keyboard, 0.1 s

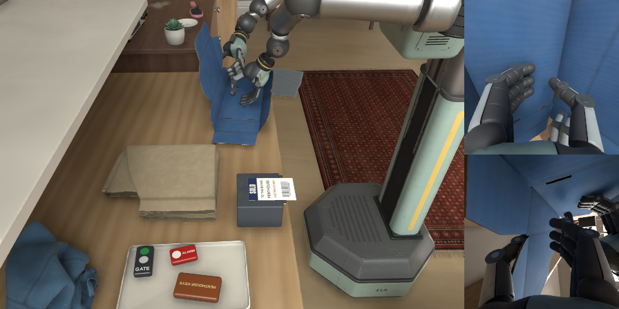R -37 645 1275, -36 48 -80, 90 -3 -43, 30, tips 0 -27 145, 23 21 146, 0 21 146, -23 21 146. L 16 693 1182, -54 83 8, -83 -55 12, 22, tips 0 21 145, 23 -19 146, 0 -19 146, -23 -19 147. Base. Camera 721, -1 64 77, 100 1 0

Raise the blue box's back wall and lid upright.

R> x17 L> z10
